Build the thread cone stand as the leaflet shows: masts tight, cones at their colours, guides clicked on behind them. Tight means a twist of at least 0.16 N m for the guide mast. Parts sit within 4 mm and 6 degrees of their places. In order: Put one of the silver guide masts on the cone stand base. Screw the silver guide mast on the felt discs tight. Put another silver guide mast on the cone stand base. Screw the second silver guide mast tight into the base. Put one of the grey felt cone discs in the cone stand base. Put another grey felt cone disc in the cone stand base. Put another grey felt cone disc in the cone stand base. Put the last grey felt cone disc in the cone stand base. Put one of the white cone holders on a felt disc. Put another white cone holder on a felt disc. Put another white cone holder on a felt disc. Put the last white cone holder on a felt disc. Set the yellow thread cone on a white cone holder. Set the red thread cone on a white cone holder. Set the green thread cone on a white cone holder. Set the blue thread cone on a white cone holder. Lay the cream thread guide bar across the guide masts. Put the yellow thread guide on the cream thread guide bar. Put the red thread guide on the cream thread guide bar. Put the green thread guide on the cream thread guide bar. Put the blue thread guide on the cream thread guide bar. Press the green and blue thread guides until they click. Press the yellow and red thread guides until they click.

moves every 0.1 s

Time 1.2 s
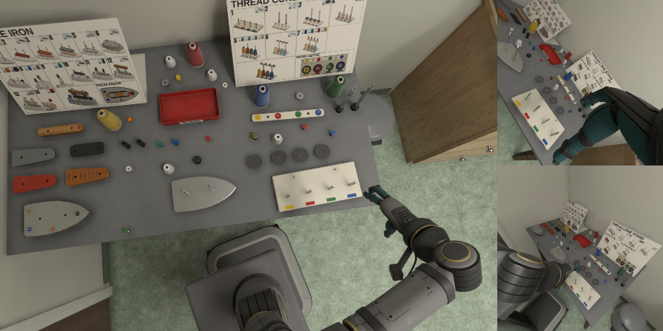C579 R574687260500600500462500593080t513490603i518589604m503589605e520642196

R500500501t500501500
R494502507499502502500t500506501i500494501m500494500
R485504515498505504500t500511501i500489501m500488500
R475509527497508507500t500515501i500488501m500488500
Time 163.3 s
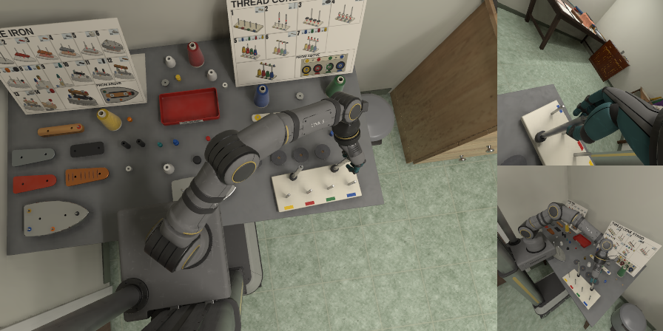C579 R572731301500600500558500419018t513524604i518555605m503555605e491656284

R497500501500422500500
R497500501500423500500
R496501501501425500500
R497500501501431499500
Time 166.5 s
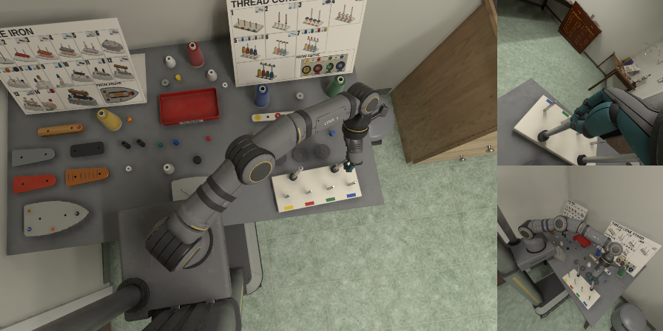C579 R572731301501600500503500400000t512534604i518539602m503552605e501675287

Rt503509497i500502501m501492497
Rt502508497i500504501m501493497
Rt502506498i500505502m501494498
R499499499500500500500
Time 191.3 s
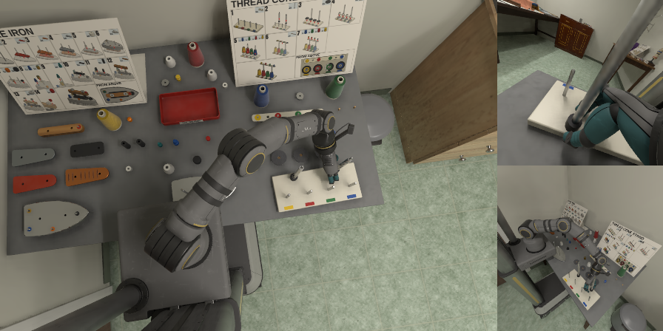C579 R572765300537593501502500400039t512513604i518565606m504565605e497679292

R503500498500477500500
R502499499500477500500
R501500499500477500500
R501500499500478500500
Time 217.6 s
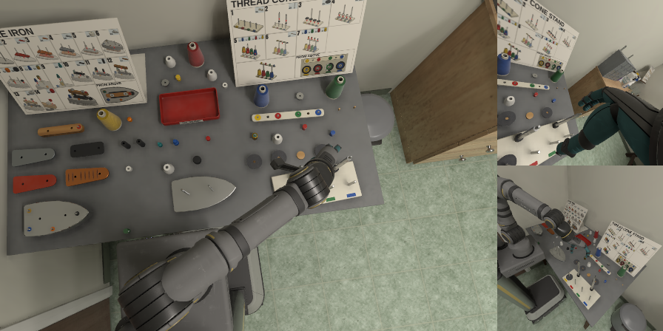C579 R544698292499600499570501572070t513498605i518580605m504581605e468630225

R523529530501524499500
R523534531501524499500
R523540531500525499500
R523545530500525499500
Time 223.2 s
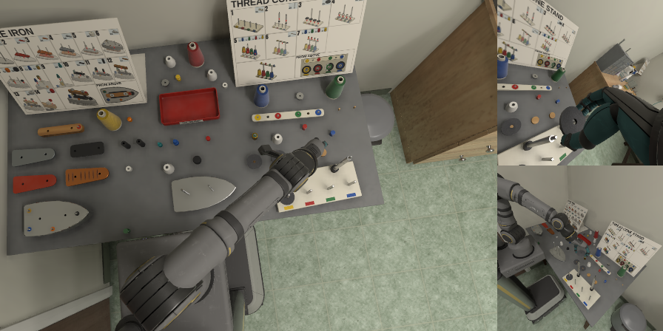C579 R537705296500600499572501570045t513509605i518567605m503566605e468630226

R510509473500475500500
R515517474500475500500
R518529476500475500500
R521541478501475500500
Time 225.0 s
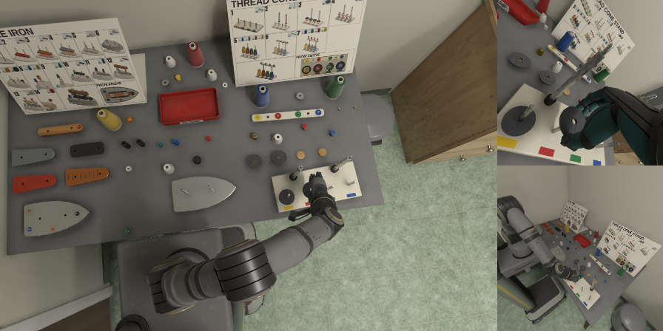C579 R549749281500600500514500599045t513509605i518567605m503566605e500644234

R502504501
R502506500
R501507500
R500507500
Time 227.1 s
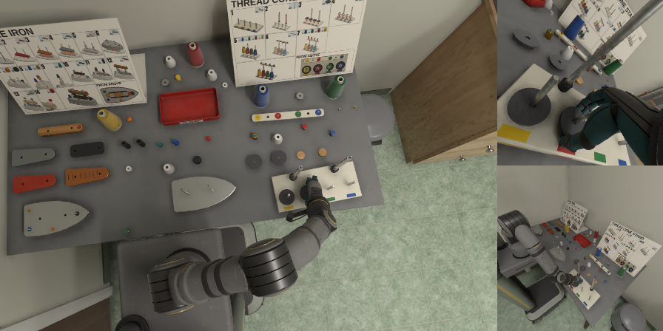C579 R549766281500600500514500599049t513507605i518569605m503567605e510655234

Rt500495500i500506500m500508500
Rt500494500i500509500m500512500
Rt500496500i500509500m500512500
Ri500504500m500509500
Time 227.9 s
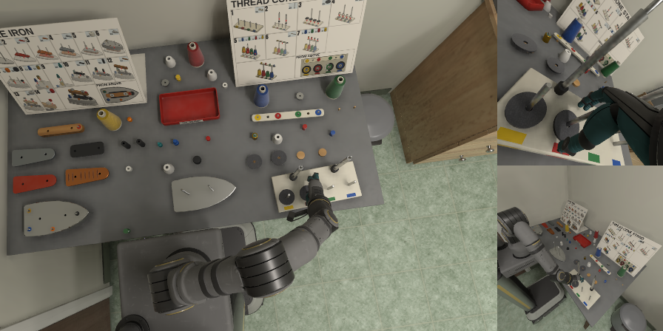C579 R550761281500600500514500599067t513500605i518578605m503583605e507651234

R498435500500504500500m500498500
R498430500500510500500
R495428501500516500500
R493428501500520500500
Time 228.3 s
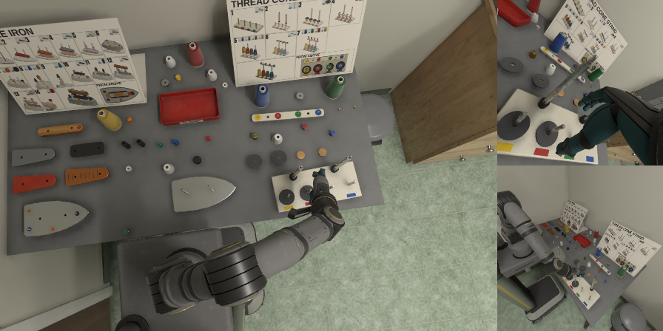C579 R549742281500600500520500598070t513498605i518580605m503581605e493639232

R490430502500523500500
R487434504500524500500
R484441507500524500500
R482450510500524501500
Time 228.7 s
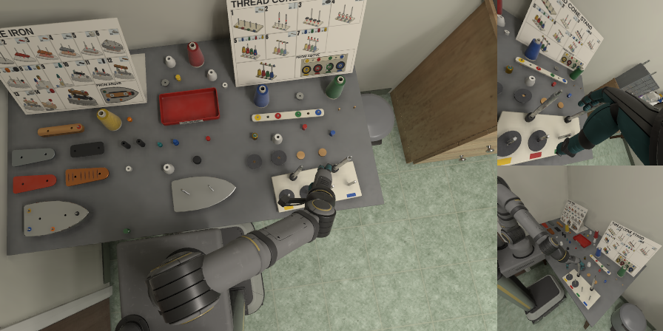C579 R545718282500600500546500589070t513498605i518580605m503581605e475631228

R481461514500524501500
R480472518500525501500
R480485522500525500500
R479497527500525500500
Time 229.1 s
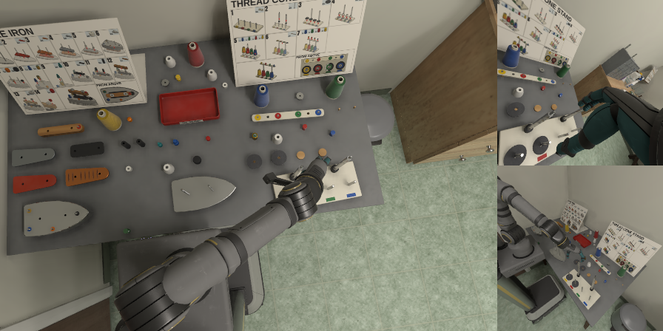C579 R539708286500600499568501573070t513498605i518580605m503581605e466629223

R480510531500525500500
R481523534500525500500
R482536535501525499500
R484547535501524499500
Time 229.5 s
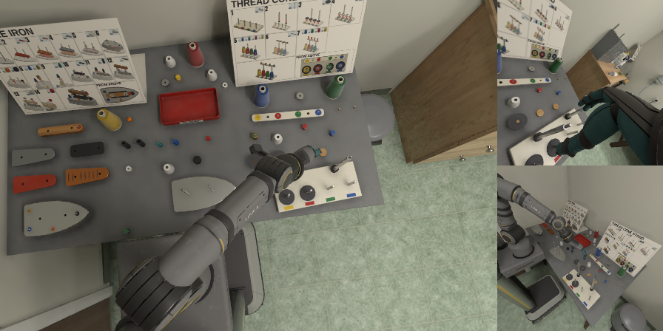C579 R533712295499600499584502555070t513498605i518580605m503581605e467630227

R486556534501523499500
R488562531501521499500
R491566527501520499500e524526555
R493568522501519499500
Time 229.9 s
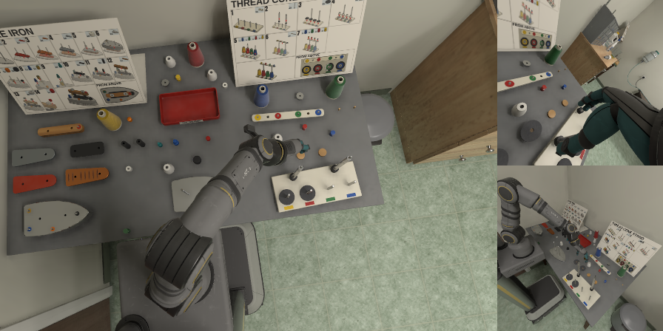C579 R528732306499600499595501530070t513498605i518580605m503581605e475635243

R495568517501518499500
R496566512500516499500
R498559508500513499500
R499551504500510499500
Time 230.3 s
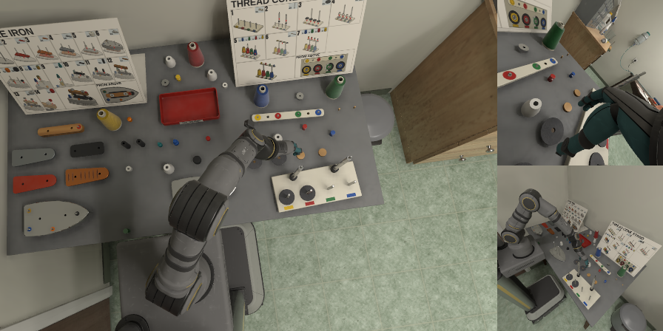C579 R526754311500600499599500512070t513498605i518580605m503581605e480646260

R499538502501507500500
hold
R500510500
hold
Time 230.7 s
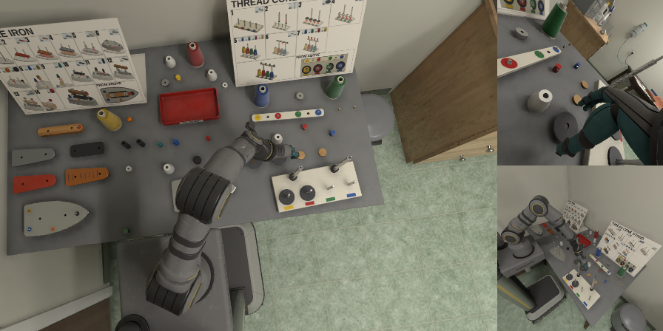C579 R526763311500600500600500506070t513498605i518580605m503581605e480653266

hold
hold
R500507499
R500513498
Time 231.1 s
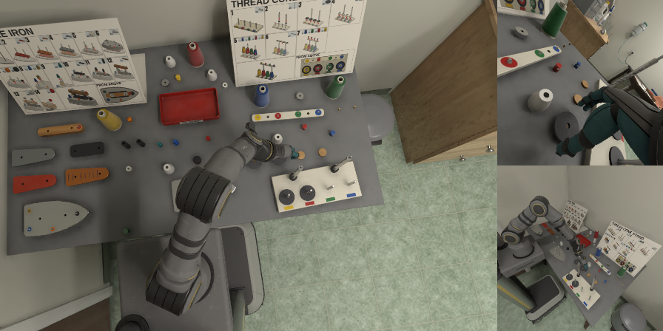C579 R526764311500600500600500506070t513498605i518580605m503581605e480653266

R500517498e504510507
R501515498t500502500i500498500m500497500
R501510499t500507500i500492500m500491500
R500507500t500511500i500489500m500488500
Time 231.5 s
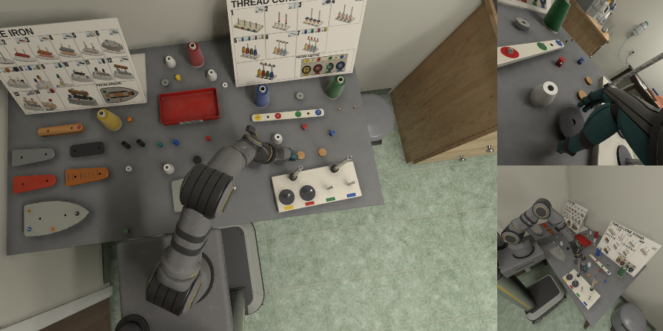C579 R526769311500600500600500506060t513502605i518575606m503575605e481656268

Rt500510500i500489500m500488500
Rt500510500i500490500
Rt500508500i500495500m500495500
Rt500502500i500499500m501500500
Rt500509499i499495499m500498499
Rt501515498i499491499m500496499
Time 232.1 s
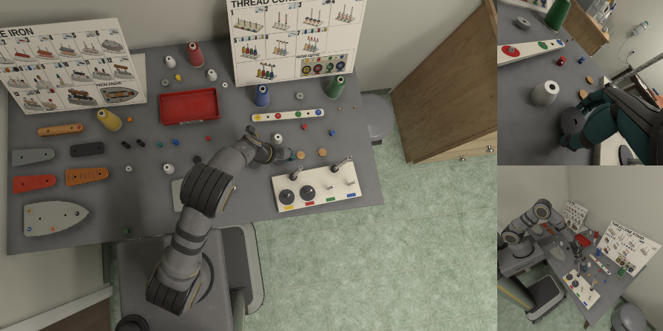C579 R526770311500600500600500506047t513509605i518568605m503568605e481657269

R500499500t501516498m500495499
R500498500t501517498i500488499m500493499
R500496500i500488498m500492499
R500493500
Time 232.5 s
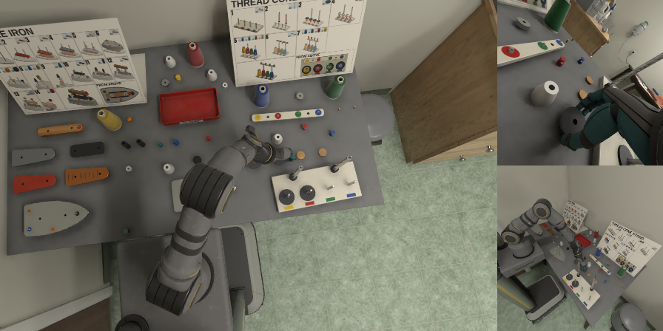C579 R526769311500600500600500506045t513509605i518567605m503567605e481656268

R500487500500499500500m501493499
R500478500500498500500
R500465499500495500500
R500449499500491500500
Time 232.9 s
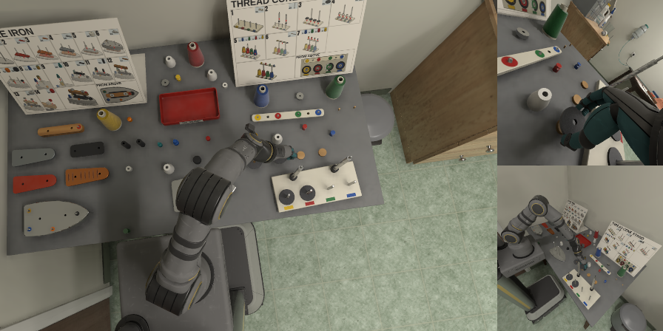C579 R526761310500600500600500509045t513509605i519567605m503567605e480652265

R500437497500488500500
R499430496500485500500
R499427493500484500500
R500427491499482500500
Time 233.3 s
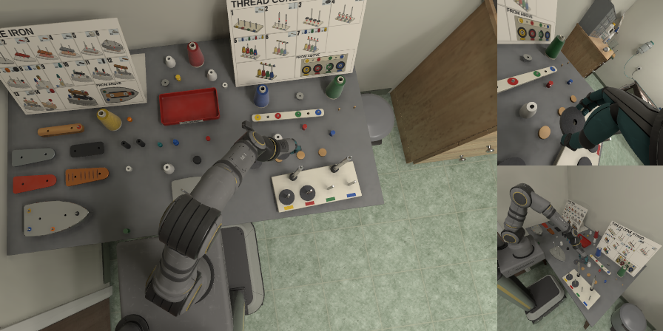C579 R526739309500600501597500525045t513509605i519567605m503567605e477640251

R501428487499480500500
R501431485499478500500
R503437483500476500500
R505445481500476500500
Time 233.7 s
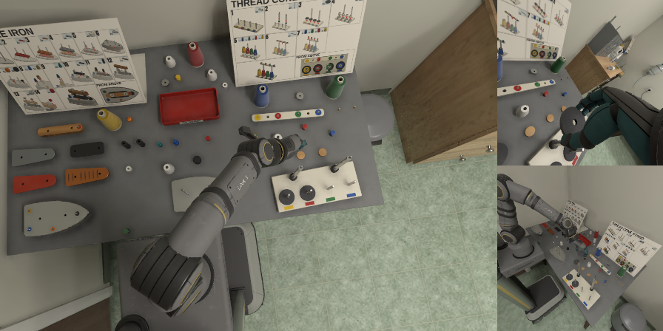C579 R527718304500600500588500548045t513509605i519567605m503567605e470631234

R508455480500475500500
R511464479499475500500
R514474479499475500500
R517482480500475500500
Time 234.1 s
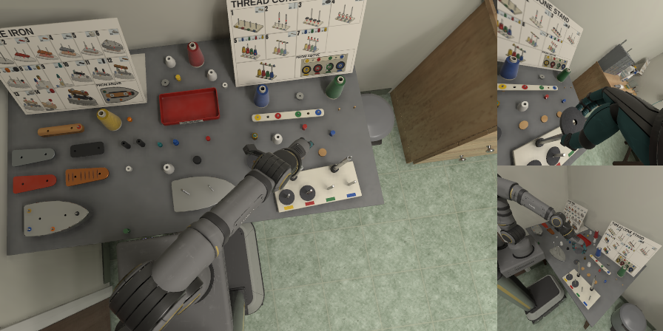C579 R530707297500600499572501569045t513509605i519567605m503567605e465629225

R520490481500474500500
R523497482500474500500
R527504483501474500500
R529511485501475500500
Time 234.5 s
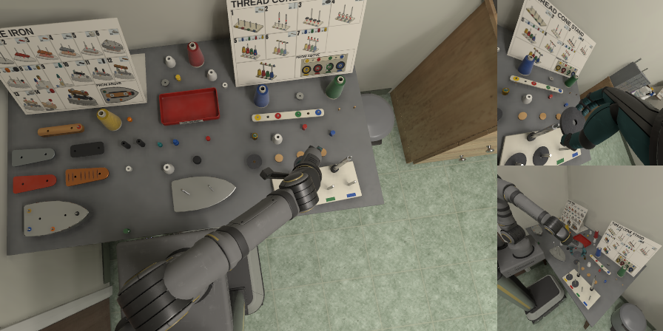C579 R537706291499600499550501586045t513509605i519567605m503567605e467629225

R531516486501475500500
R532521488500475499500
R534527489500475499500
R535531491500475499500
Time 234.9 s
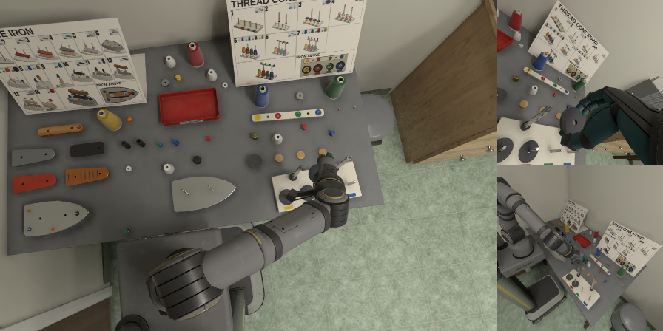C579 R548713287500600499525501597045t513509605i519567605m503567605e478632230

R535535492501475500500e553526511
R533539494501475500500
R531542495501475500500
R529545497500475500500
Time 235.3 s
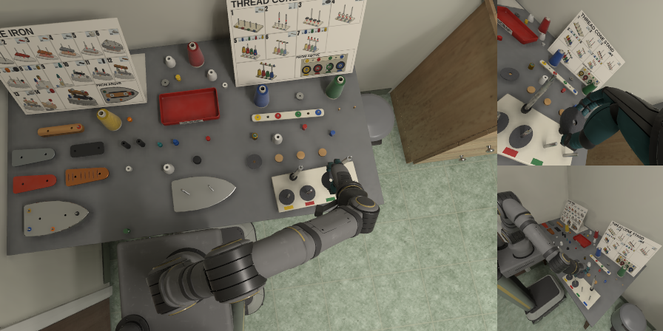C579 R559725285499600500497500600045t513509605i519567605m503567605e496641234

R525548498500475500500
R521551499500476499500
R515550499500478499500
R509546500500482499500
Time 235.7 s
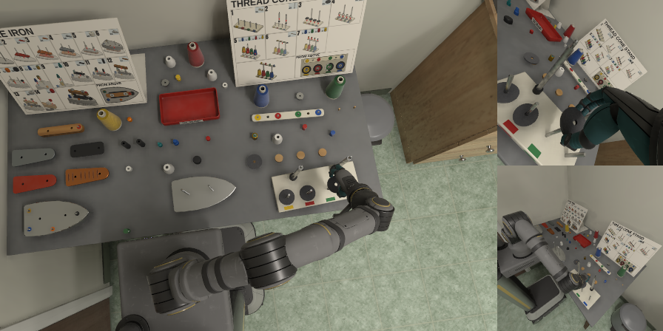C579 R565741285500600500471500596045t513509605i519567605m503567605e510656237

R504536501500487500500
R501522501
hold
Rt502518498i498489499
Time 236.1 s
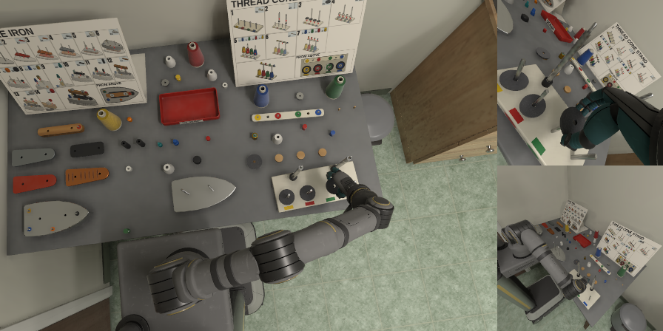C579 R566748285499600500463500593045t513509605i519567605m503567605e515664238

R500500500500500499500
hold
hold
hold
R499501501
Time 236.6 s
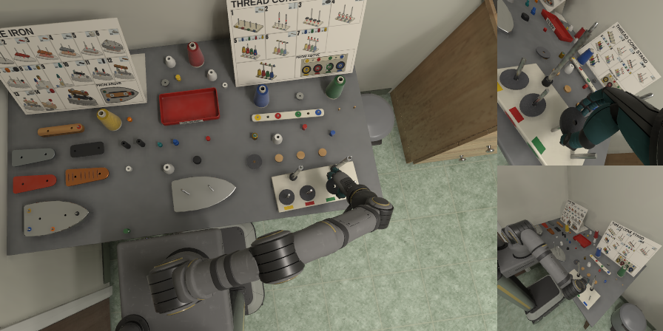C579 R566748285500600500463500593045t514509605i517567605m503567605e515663238

R498502501
R498504501
R499506501t500518497
R499507501
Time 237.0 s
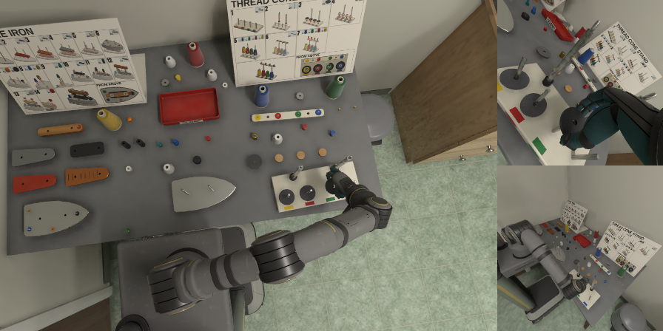C579 R566749285500600500463500593045t514509605i517567605m503567605e515664238

R500506501
hold
hold
hold
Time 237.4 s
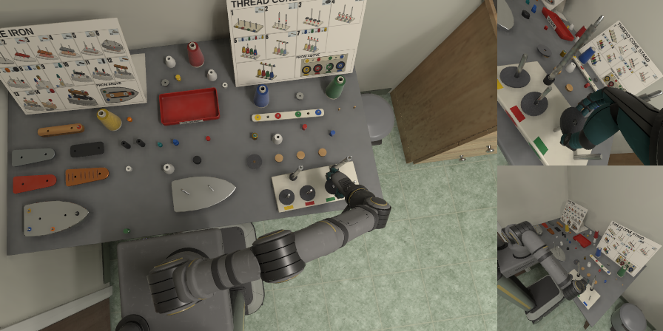C579 R566751285500600500463500593045t514509605i517567605m503567605e515665238

R499501501
R499507501t499517498
R499514500
R500523500
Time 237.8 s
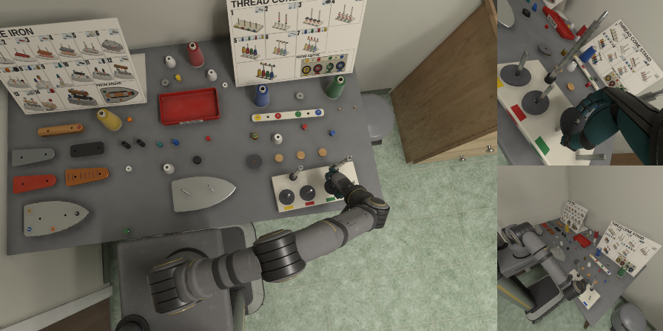C579 R566754285500600500463500593045t513509605i517567605m503567605e516666238

R500529500
R499530501
R499526501
R499520501
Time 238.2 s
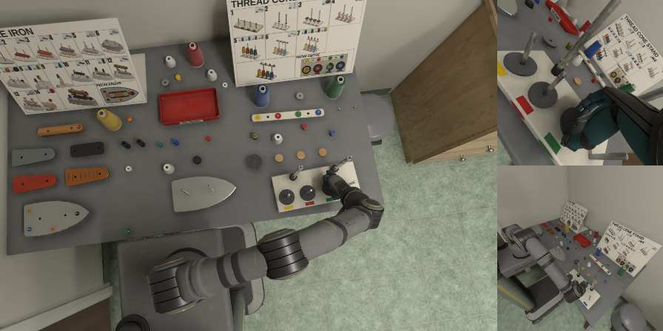C579 R566763285500600500463500593045t512509605i517567605m503567605e518671239

R499514500t501513499i500492499m500495499
R500510500t500505500i500497500m500498500
Rt500499500i500501500m500501500
R500503501t500499500i500502500m500502500
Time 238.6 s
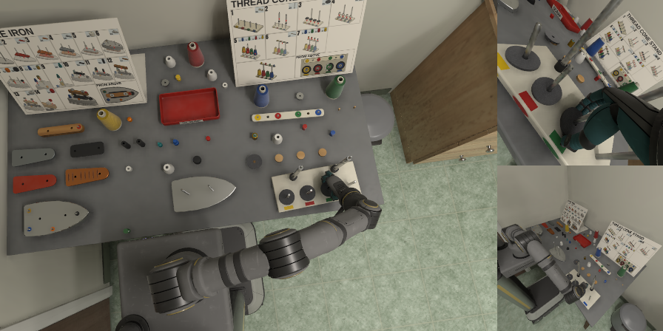C579 R566766285500600500463500593048t512507605i518568606m503568605e519674239

Rt500498500i500502500m500502500
Rt500498500i500502500m500503500
Rt500495500i499506500m500507500
Rt500494500i499510500m501510500
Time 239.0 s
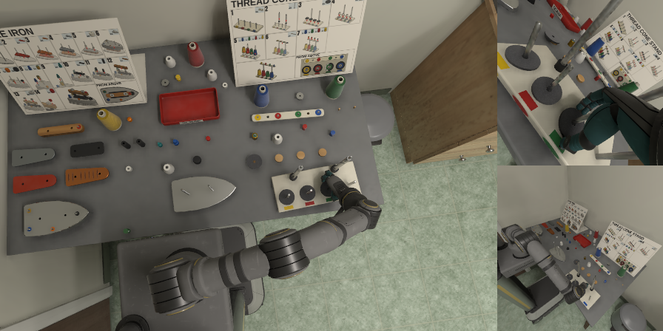C579 R566766285500600500463500593055t512504605i517572606m503572605e519674239

Rt500496500i500510500m501510500
Ri500505500m501508500
R499492501i501500500
R499478501i500498500
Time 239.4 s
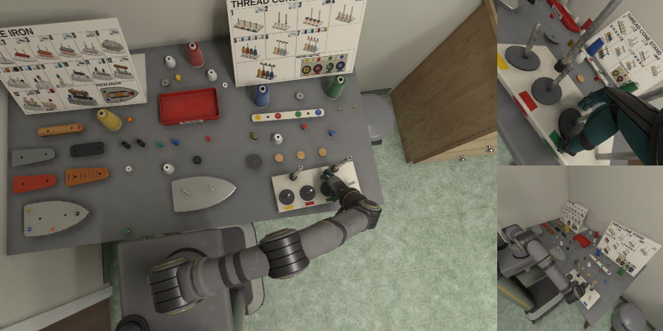C579 R566765285500600500463500593066t512501605i518579606m504581605e519674239

R500460501t500497500i500501500m500503500
R500445500m499500500
R493441508
R481448522m500498500
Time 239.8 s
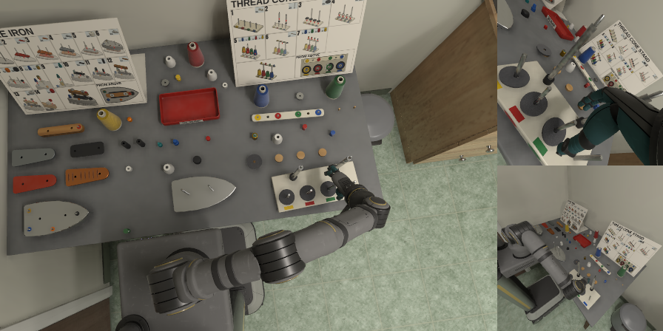C579 R565749286501600500463500593070t512498605i518580606m503582605e515665238

R468461537
R459475546m500499500
R453484550
R450489551
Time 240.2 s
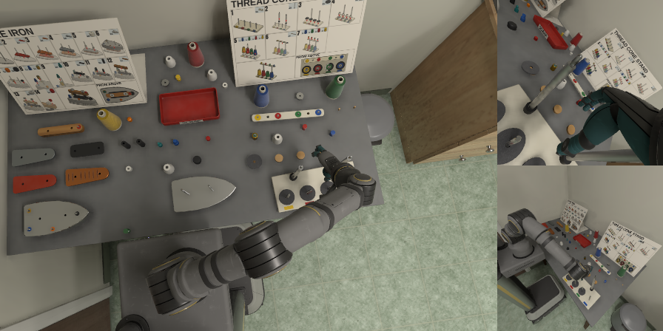C579 R552741300500600500463501593070t512498605i518580606m503581605e508655241

R447491550
R445491548
R443490545
R441488541
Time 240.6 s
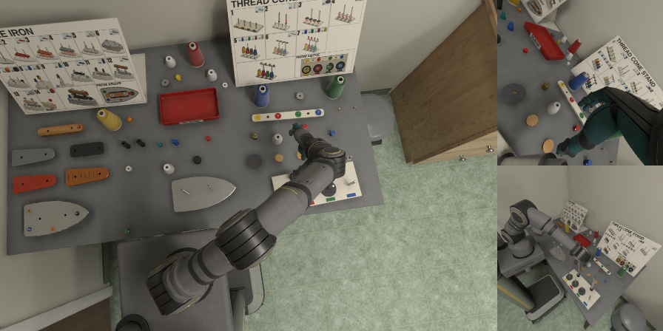C579 R535738315500600500463501593070t512498605i518580606m503581605e500650246

R438487532
R434486522
R437491504
R444502483
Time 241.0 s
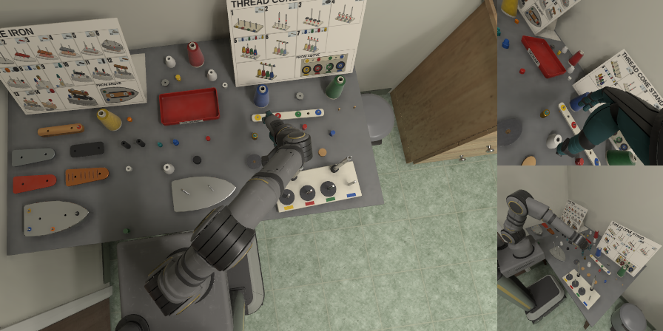C579 R514734320501600500463500593070t512498605i518580606m503581605e490643246

R458521468500501501500
R473540464
R486553469
R494560478
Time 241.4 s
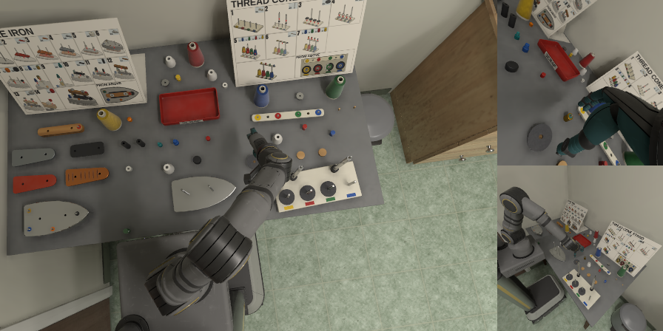C579 R506746310500600500464500593070t512498605i518580606m503581605e489641242

R498557486e533526509
R499551493
R499538497
hold
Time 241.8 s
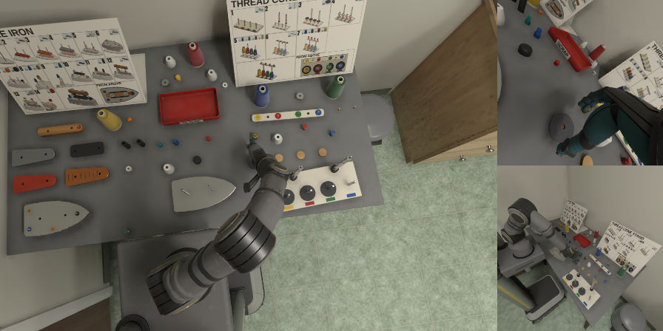C579 R505761307499600500464500593070t512498605i518580606m503581605e499649245

hold
hold
hold
hold
R500505500
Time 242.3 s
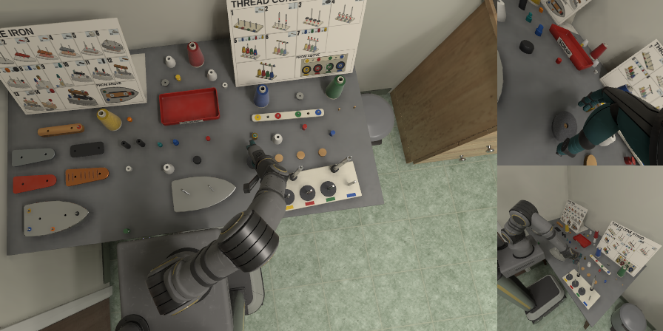C579 R505763307500600500464500593070t512498605i518580606m503581605e501650245

R500510500
R500514500
R500515501
R500512501
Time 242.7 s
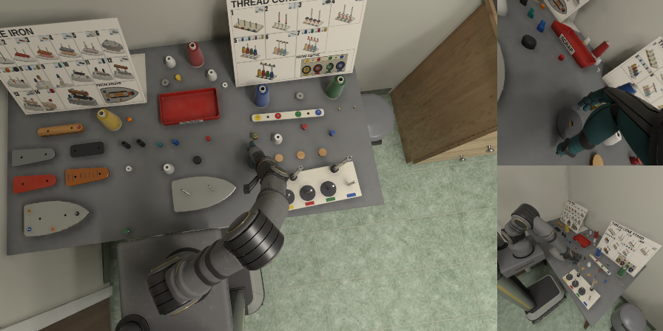C579 R505767307500600500464500593070t512498605i518580606m503581605e503653246

R500510500t500502500i500499500m500497500
R500506500t500508500i500493500m500492500
R500504500t500511500i500490500m500488500
Rt500511500i500490500m500488500
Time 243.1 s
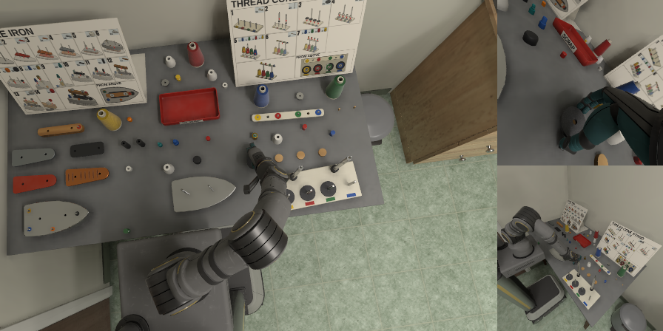C579 R505770307500600500464500593053t512506605i517572606m503571605e505655246

Rt500510500i500490500m500490500
Rt500503500i500496500m500495500
Ri500500499m500499500
Rt501509499i500497499m500498499
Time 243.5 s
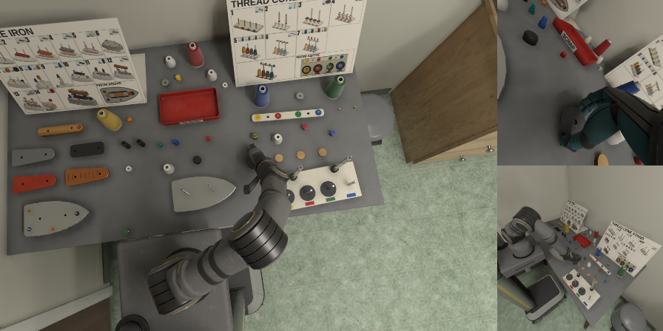C579 R505770307500600500464500593048t513508605i518569605m503567606e505656246

Rt501516498i500493499m500496499
Rt501517498i500491500m500495499
R500498500t501517498i500488499m500492499
R500496500
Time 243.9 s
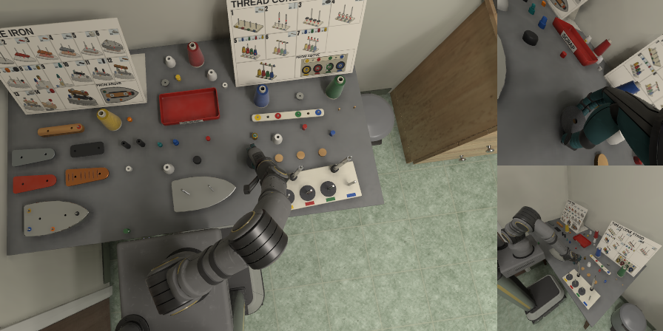C579 R505770307500600500464500593045t513510605i518569605m503567605e505656246

R500493500
R499488500t500517497
R500481499
R503470494
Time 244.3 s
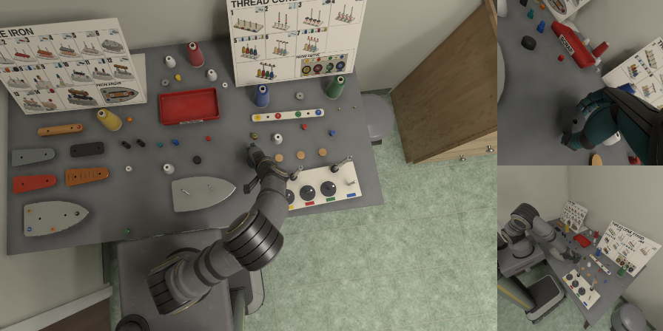C579 R505765307500600500464500593045t512510604i518568605m503567606e503653246

R507458484
R513453472
R519455460
R526462452
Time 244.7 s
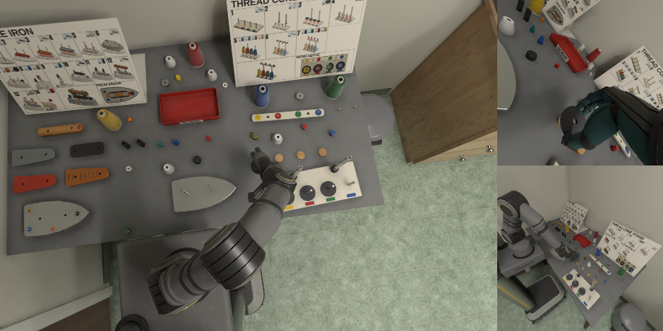C579 R510751298500600500464500593045t512510604i518568605m503567606e495643239

R532470448
R538477448
R544482449
R550485453
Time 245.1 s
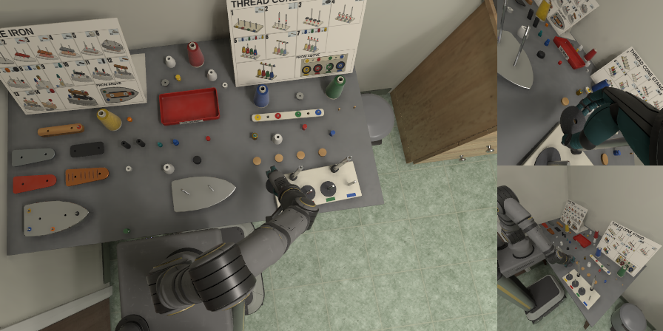C579 R522743282500600500464500593045t512510604i518568605m503567606e491638232

R555486459
R559487467499501500500
R563488475499504500500
R566488485500507500500
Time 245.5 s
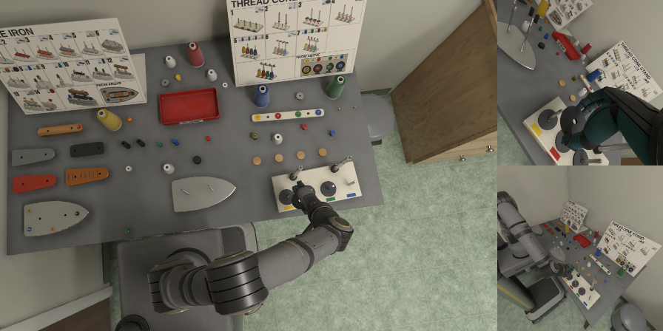C579 R541739271499600500466500594045t512510604i518568605m503567606e496641229

R567489496500509500500
R567490507500510499500
R566492517499511499500
R563495526500512499500
